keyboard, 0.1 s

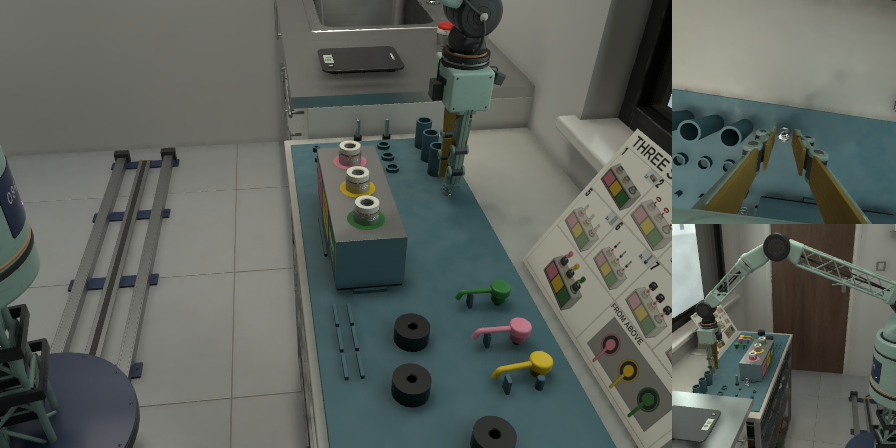R 243 653 1106, -1 100 0, 13 0 -99, 33. Base. Camera 716, 0 58 81, 100 0 0

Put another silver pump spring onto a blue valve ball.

> f1
